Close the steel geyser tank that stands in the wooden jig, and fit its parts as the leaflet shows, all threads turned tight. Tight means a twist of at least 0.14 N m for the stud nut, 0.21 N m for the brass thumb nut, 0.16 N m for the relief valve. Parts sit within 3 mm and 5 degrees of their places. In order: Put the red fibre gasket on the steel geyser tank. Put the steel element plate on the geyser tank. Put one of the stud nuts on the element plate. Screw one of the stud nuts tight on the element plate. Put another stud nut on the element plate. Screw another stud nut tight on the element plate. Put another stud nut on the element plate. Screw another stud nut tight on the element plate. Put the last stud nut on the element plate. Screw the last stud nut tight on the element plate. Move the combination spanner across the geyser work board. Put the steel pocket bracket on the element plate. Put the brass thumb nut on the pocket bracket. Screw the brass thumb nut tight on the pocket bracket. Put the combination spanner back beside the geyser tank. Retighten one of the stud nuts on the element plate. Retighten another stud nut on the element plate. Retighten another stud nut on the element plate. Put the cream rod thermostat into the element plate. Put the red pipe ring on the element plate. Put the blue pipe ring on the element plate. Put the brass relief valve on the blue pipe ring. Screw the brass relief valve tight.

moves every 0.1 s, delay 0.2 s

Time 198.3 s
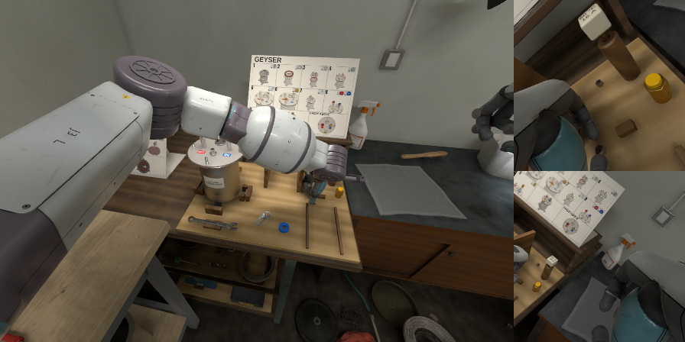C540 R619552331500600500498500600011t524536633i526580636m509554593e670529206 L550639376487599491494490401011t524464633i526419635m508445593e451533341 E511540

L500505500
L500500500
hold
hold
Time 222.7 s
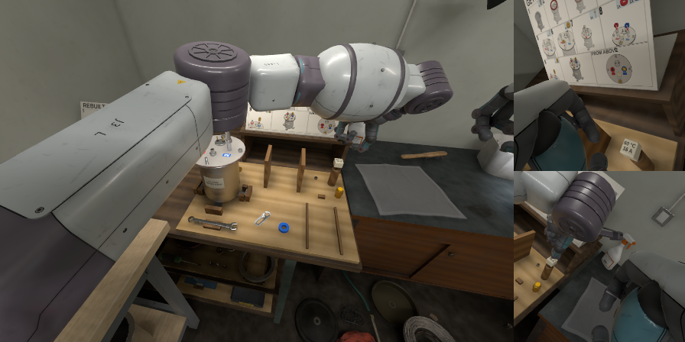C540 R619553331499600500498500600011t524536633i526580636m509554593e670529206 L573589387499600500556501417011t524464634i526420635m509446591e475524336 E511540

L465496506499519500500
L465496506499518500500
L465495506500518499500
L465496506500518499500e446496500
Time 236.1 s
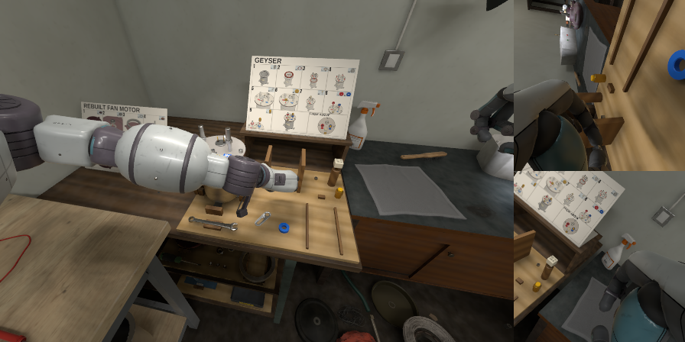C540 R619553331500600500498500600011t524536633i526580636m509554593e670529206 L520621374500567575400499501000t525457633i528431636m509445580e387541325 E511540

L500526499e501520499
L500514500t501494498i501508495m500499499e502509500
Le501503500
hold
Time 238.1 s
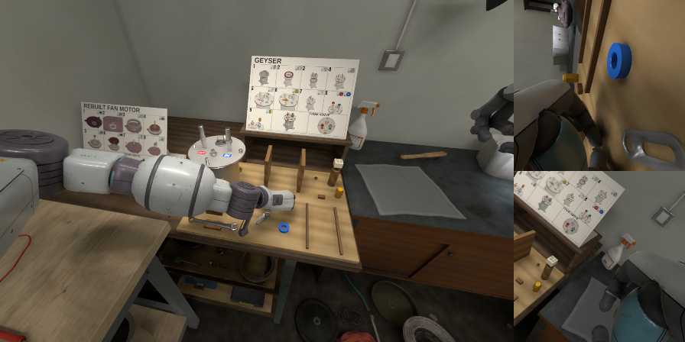C540 R619553331500600500498500600011t524536633i526580636m509554593e670529206 L520639374501566575400500501000t525458634i528431635m509444579e389558325 E511540

hold
hold
Lt500496498i501505497
Lt500499500i500501500
Lt500501500i500499500
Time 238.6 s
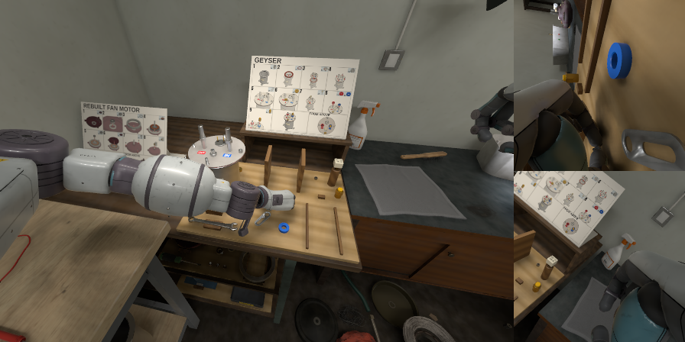C540 R619553331500600500498500600011t524536633i526580636m509554593e670529206 L520639374501566575400500501000t525458634i528431635m509444579e388558325 E511540

hold
Lt500501500i500499500
Lt500502500i500498500
Lt500505500i499495500
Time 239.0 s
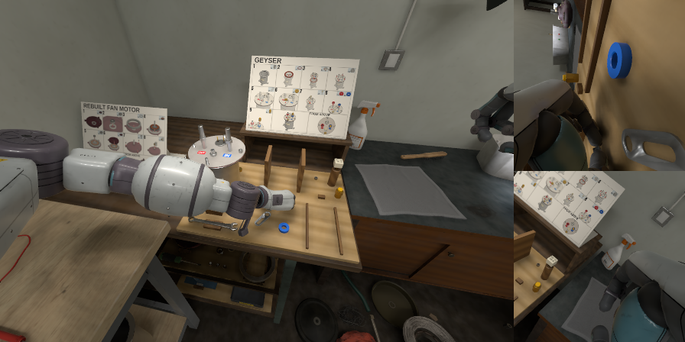C540 R619553331500600500498500600011t524536633i526580636m509554593e670529206 L520639374501566575400500501002t525459634i528430635m509444579e388558325 E511540

Lt499507500i498488500m500501506
Lt499505500m500500507
Lt499501499i499495500m500500507
Lm500500507
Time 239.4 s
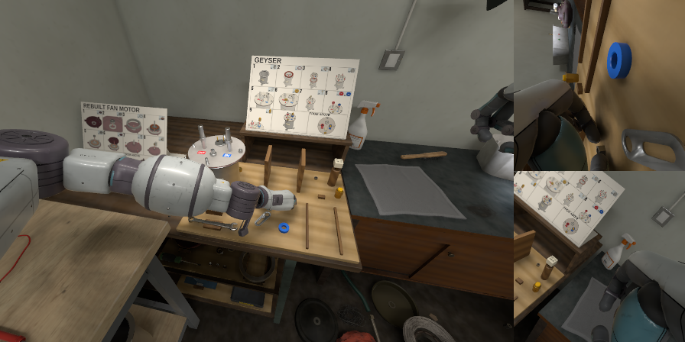C540 R619553331500600500498500600011t524536633i526580636m509554593e670529206 L520639374501566575400500501011t525464634i526421635m509445582e388558325 E511540

L500499500i500501500m500501506
Lt500499500m500501505
hold
hold
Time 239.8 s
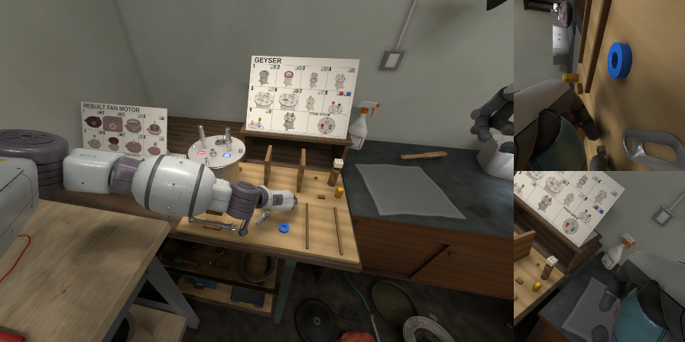C540 R619553331500600500498500600011t524536633i526580636m509554593e670529206 L520639374501566575400500501011t524464633i526419635m509445592e388558325 E511540

Le502495502
Le505486505
Le509476508
Le511472509
Le513471509
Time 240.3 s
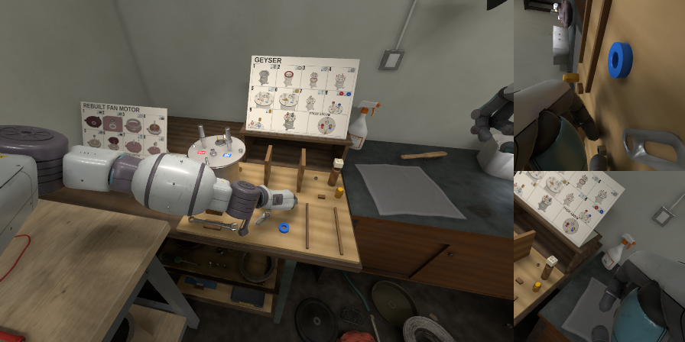C540 R619553331500600500498500600011t524536633i526580636m509554593e670529206 L520639374501566575400500501011t524464633i526419635m509446593e391553326 E511540

Le515471509
Le515472508
Le518472508
Le517472507
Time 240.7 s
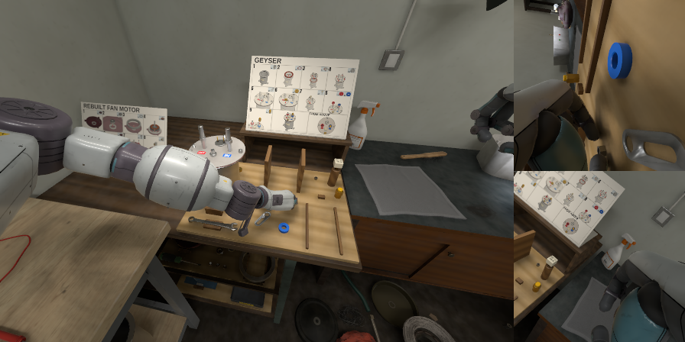C540 R619553331500600500498500600011t524536633i526580636m509554593e670529206 L520639374501566575400500501011t524464633i526419635m509446593e395544329 E511540

Le517474506
hold
hold
hold
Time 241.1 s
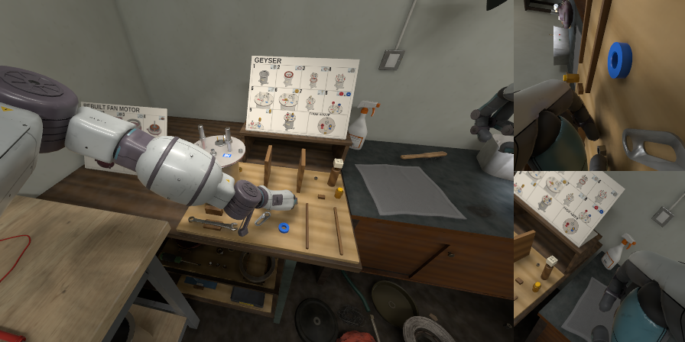C540 R619553331500600500498500600011t524536633i526580636m509554593e670529206 L520639374501566575400500501011t524464633i526419635m509446593e402532332 E511540

hold
hold
L501488498e492499497
L501478496500499499500e485502494
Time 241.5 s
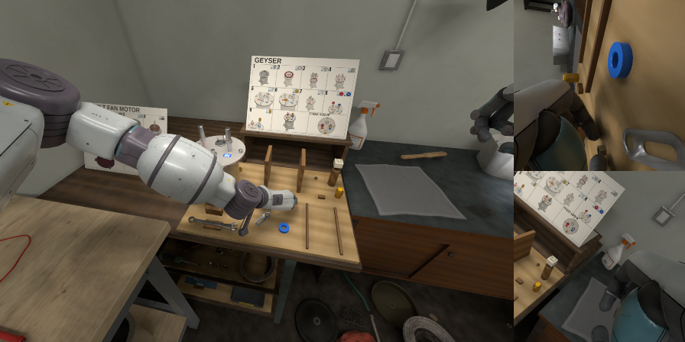C540 R619553331500600500498500600011t524536633i526580636m509554593e670529206 L520639374501566575400500501011t524464633i526419635m509446593e402532332 E511540

L500481497498496495500e480515492
L500492498496492491500e480528492
L500499500496490489500e486529494
L500500501497490489500
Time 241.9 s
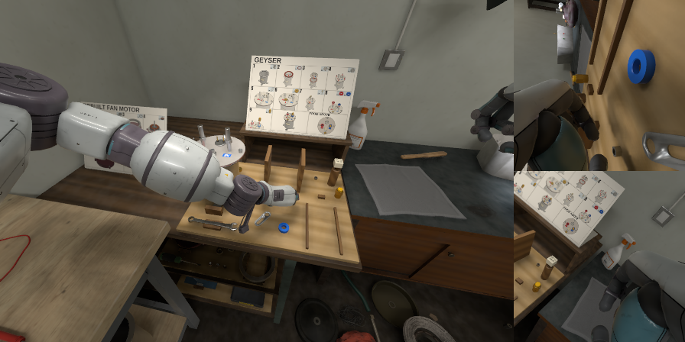C540 R619553331499600500498500600011t524536633i526580636m509554593e670529206 L520633373501568574400505497011t524464633i526419635m509446593e395537330 E511540

L500500500497490489500
L500499500496489489500
L500499499496489489500
L501499500497489489500
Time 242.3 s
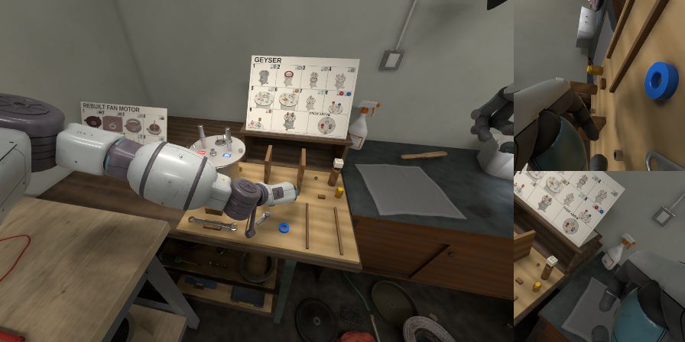C540 R619553331499600500498500600011t524536633i526580636m509554593e670529206 L520632373501572570404520481011t524464633i526419635m509446593e391547327 E511540

L501499500497489490500
L500500500496489490500e499517497
L500500500496489490500
L500499500497488490500
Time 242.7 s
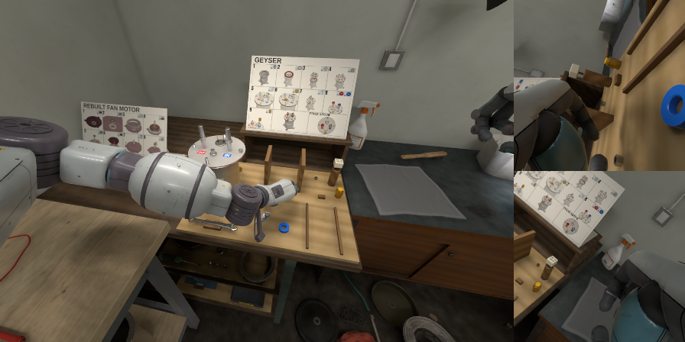C540 R619553331500600500498500600011t524536633i526580636m509554593e670529206 L521632373501576565412532464011t524464633i526419635m509446593e390555326 E511540

L500499500497488491500e503515499
L500499500496488491500
L501499500496488491500
L501500499497488491500
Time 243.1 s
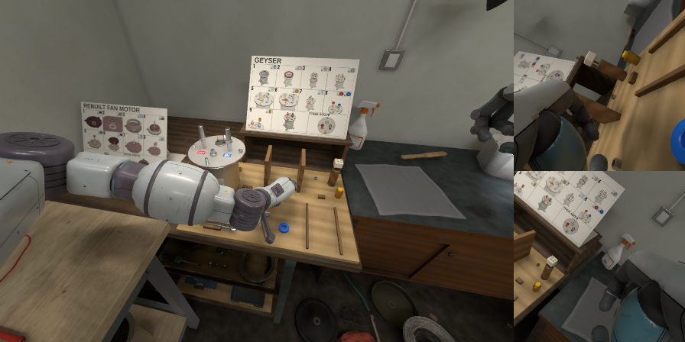C540 R619553331500600500498500600011t524536633i526580636m509554593e670529206 L521632373501579561425541448011t524464633i526419635m509446593e391562325 E511540

L501500499497488491500e507513501
L500500499496488491500
L500499500496487492500
L500499500496487492500
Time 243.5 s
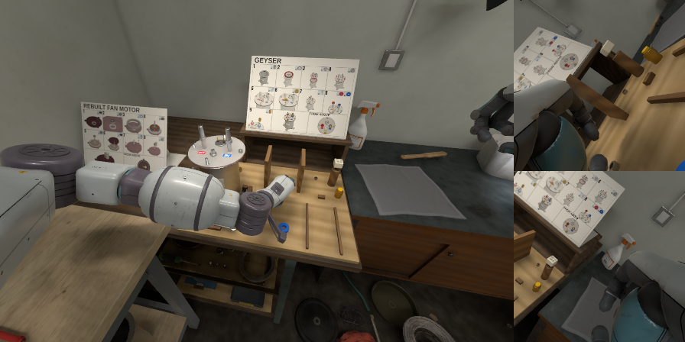C540 R619553331500600500498500600011t524536633i526580636m509554593e670529206 L521632372502583556442547433011t524464633i526419635m509446593e393568325 E511540

L501500499496487492500
L501500499497487493500e512511502
L501500499497487493500
L500499500496487493500
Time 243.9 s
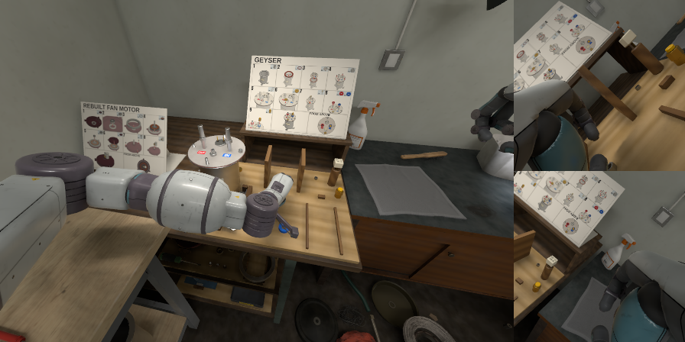C540 R619553331500600500498500600011t524536633i526580636m509554593e670529206 L521632372502586551462548421011t524464633i526419635m509446593e397573325 E511540

L500501500496487493500
L501499500497486493500e514511503
L501500499496486494500
L501499499496486494500
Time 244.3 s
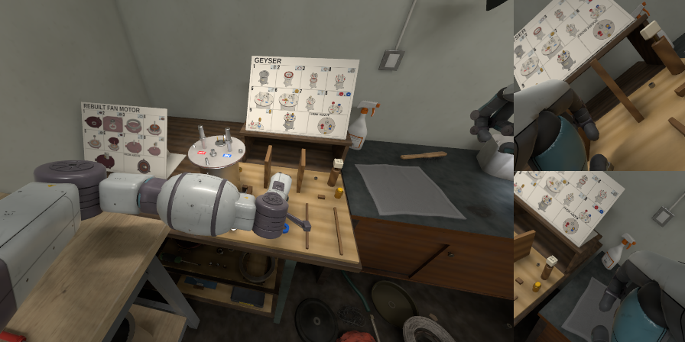C540 R619553331500600500498500600011t524536633i526580636m509554593e670530206 L521632372502588547483546413011t524464633i526419635m509446593e402579326 E511540

L500499500496486494500
L501500500497487495500
L501500500498492497500
hold
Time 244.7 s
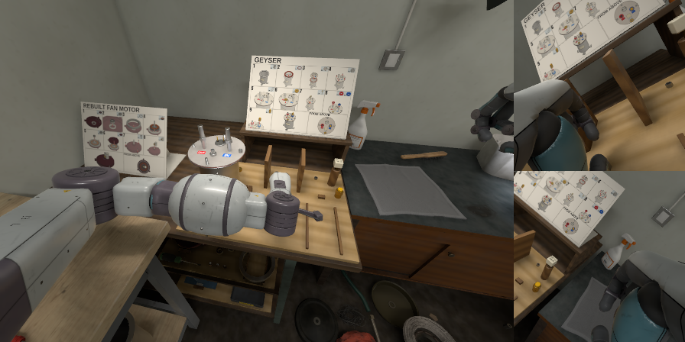C540 R619553331500600500498500600011t524536633i526580636m509554593e670529206 L521632371501591541506541409011t524464633i526419635m509446593e408584326 E511540

hold
hold
Le501489505
Le503477510
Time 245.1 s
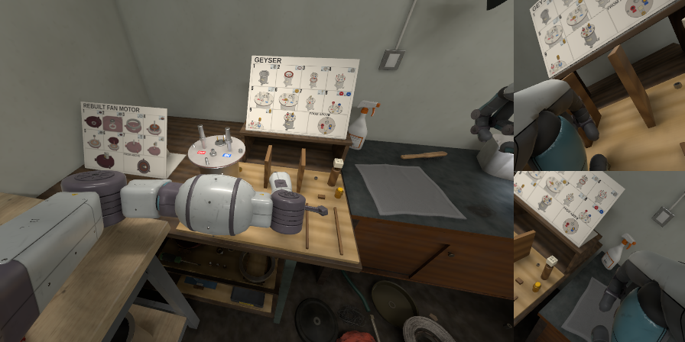C540 R619553331500600500498500600011t524536633i526580636m509554593e670529206 L521632371501592540511540409011t524464633i526419635m509446593e409585326 E511540

Le504470512
Le506466513
Le507466512
Le508467511
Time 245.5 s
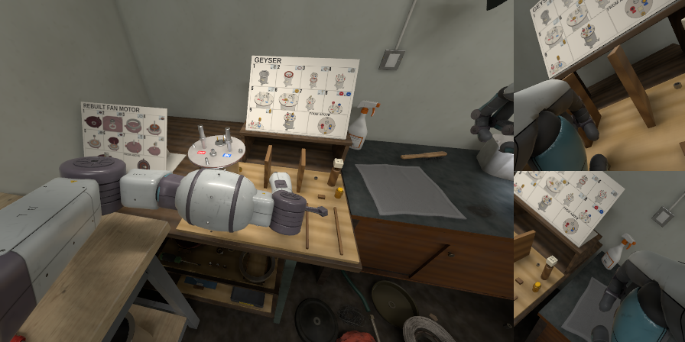C540 R619553331500600500498500600011t524536633i526580636m509554593e670529206 L521632371501591541510540409011t524464633i526419635m509446593e410573330 E511540

Le509467510
Le510466510
Le512466509
Le513466508
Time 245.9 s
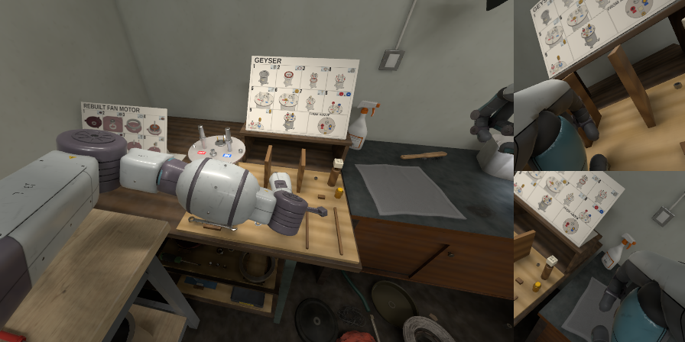C540 R619553331500600500498500600011t524536633i526580636m509554593e670529206 L521632371501591541511540409011t524464633i526419635m509446593e414560335 E511540

Le515465507
Le516466506
Le518466505
Le520466504
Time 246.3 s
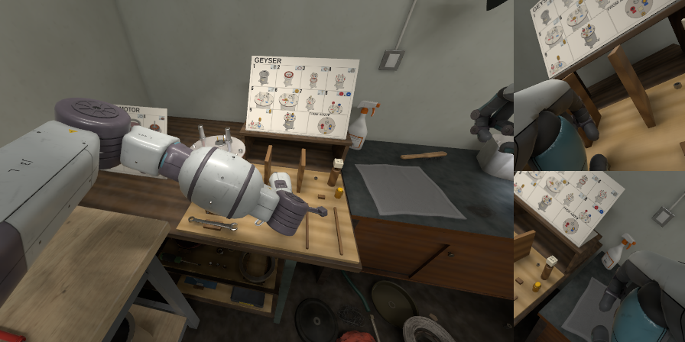C540 R619553331500600500498500600011t524536633i526580636m509554593e670529206 L521632371501591541511540409011t524464633i526419635m509446593e420545338 E511540

Le521465503
Le521464502
Le524467500
Re500501500 Le526467499
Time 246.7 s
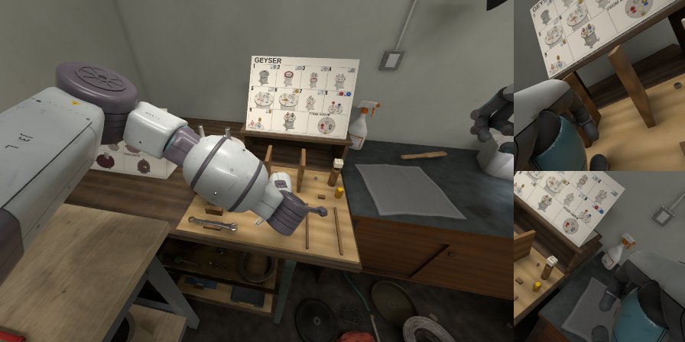C540 R619553331500600500498500600011t524536633i526580636m509554593e670529206 L521632371501591541511540409011t524464633i526419635m509446593e426534339 E511540

Le528466498
Re500504501 Le528470497
Le528467495
Le530471494
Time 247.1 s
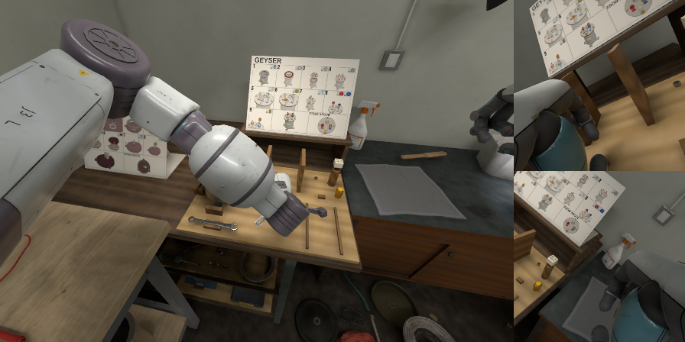C540 R619553331500600500498500600011t524536633i526580636m509554593e670530206 L521632371501591541511540409011t524464633i526420635m509446593e439517338 E511540

Le532469492
Le535471490
Le534472489
L500499500499497499500
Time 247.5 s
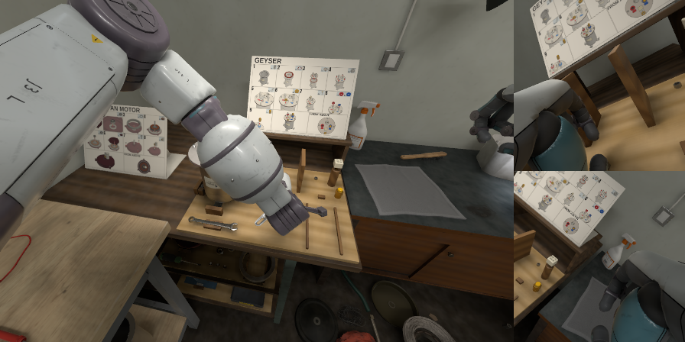C540 R619553331500600500498500600011t524536633i526580636m509554593e670530206 L521632371501591540511540409011t524464633i526420635m509446593e453504335 E511540

L500499500497491497500
L499501500496487495500
L500500500496486495500
L501500500496486495500e500507502
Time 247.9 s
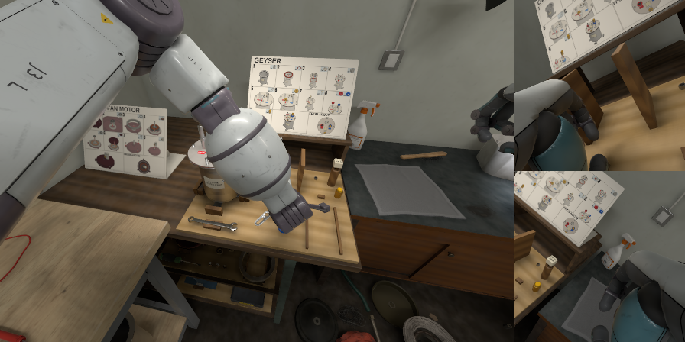C540 R619553331500600500498500600011t524536633i526580636m509554593e670530207 L521632371501592538519537409011t524464633i526420635m509446593e456502334 E511540

L501500499496485495500
L501499499496485495500
L500500499496486495500e499506502
L500500500496486496500
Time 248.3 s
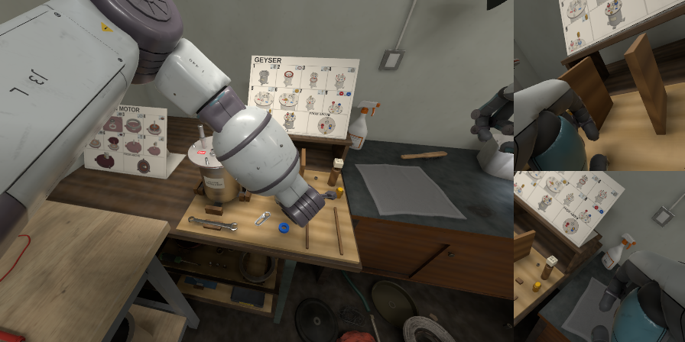C540 R619553331500600500498500600011t524536633i526580636m509554593e670530206 L521632370501595532544529415011t524464633i526420635m509446593e455506336 E511540

L501500500496486496500
L501500500496485496500
L500500500496485496500e499507502
L500500499496486496500
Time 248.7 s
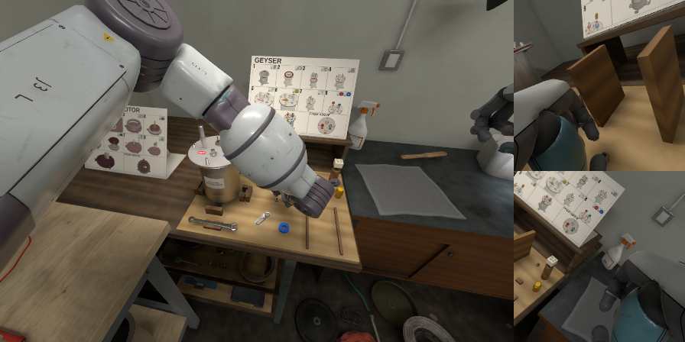C540 R619553331500600500498500600011t524536633i526580636m509554593e670530206 L522632370501596527563521425011t524464633i526420635m509446593e454509337 E511540

L500500499496486497500
L501500500496485497500
L501500500495485497500e501509502
L501500500495485497500
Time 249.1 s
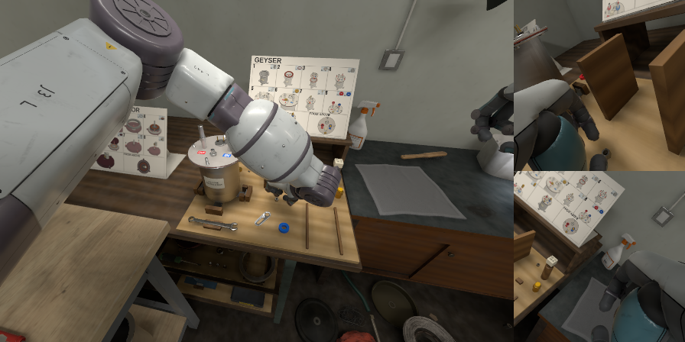C540 R619553331500600500498500600011t524536633i526580636m509554593e670530206 L522632370501598521578513439011t524464633i526420635m509446593e454513338 E511540

L500500500496485498500
L500500500496485498500e504506501
L501500500496485498500
L501499500496485498500
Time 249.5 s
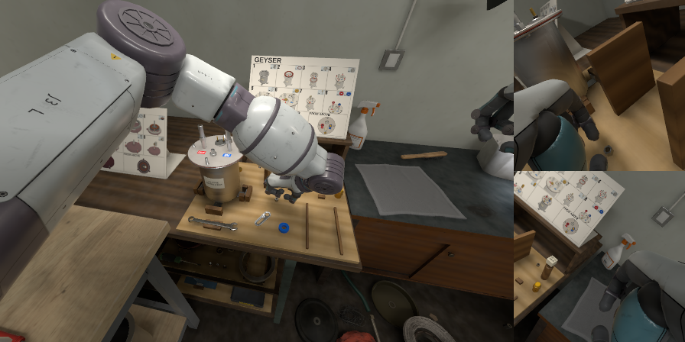C540 R619553331500600500498500600011t524536633i526580636m509554593e670530206 L522632369500599516589507455011t524464633i526420635m509446593e454515338 E511540

L500501499496485498500
L500501500496485498500
L500501500496485499500
L502501498495487500500e518487496
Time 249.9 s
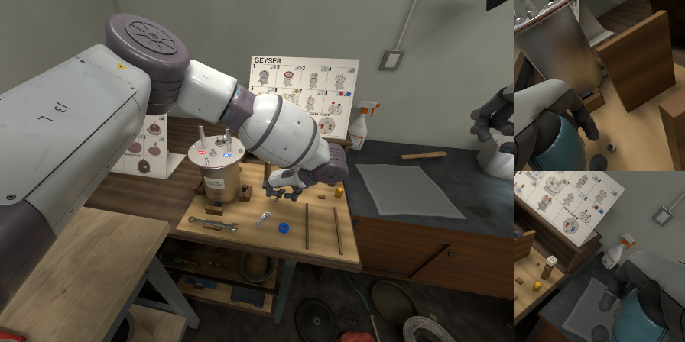C540 R619553331500600500498500600011t524536633i526580636m509554593e670530206 L522632369501599511597502476011t524464633i526420635m509446593e455519339 E511540

Re500497499 L502501498496489499500e541455485
L501497501498490499500e537457485
L499498500498490500500e518482492
L499498501497490500500e512491495
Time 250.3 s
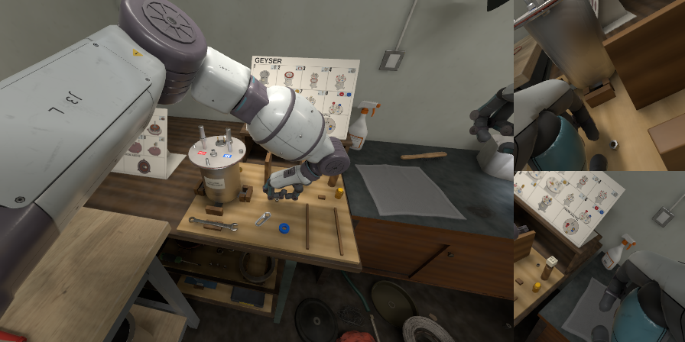C540 R619553331500600499498501600011t524536633i526580636m509554593e670529206 L523633368501600505600500494011t524464633i526420635m509446593e463513336 E511540

L499500501497490500500e516491494
L500500501497490500500e515492494
L501499500498492500500e510495496
hold
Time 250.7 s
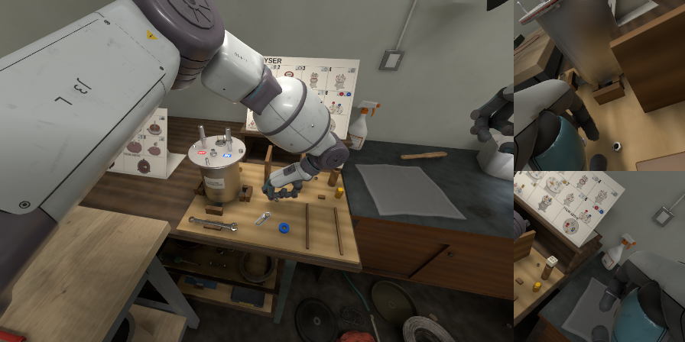C540 R619553331500600500498500600011t524536633i526580636m509554593e670529206 L523632368500600502600500509011t524464633i526420635m509446593e471507333 E511540

hold
hold
hold
hold
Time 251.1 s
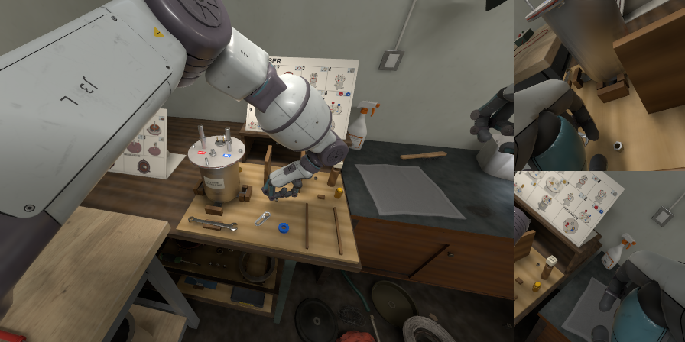C540 R619553331500600500498500600011t524536633i526580636m509554593e670529206 L522632368500600500599500514011t524464633i526420635m509446593e474505333 E511540

L498504503500496500500e507499498
L496508506500491500500e514499496
L495510508499488500500e517500495
L495510509499489500500e515504497
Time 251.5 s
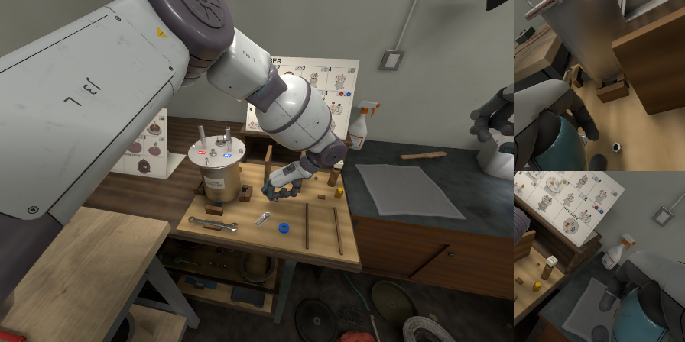C540 R619553331500600500498500600011t524536633i526580636m509554593e670529206 L522633369500600500598500518011t524464633i526420635m509446593e475505332 E511540

L496511508499492500500
L497511505499496500500
L498507502
hold
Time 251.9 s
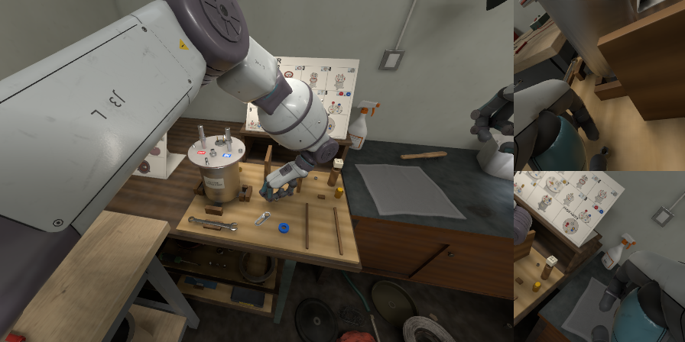C540 R619553331500600500498500600011t524536633i526580636m509554593e670529206 L520638372500600499595500532011t524464633i526420635m509446593e480509332 E511540

L500500500
hold
hold
hold
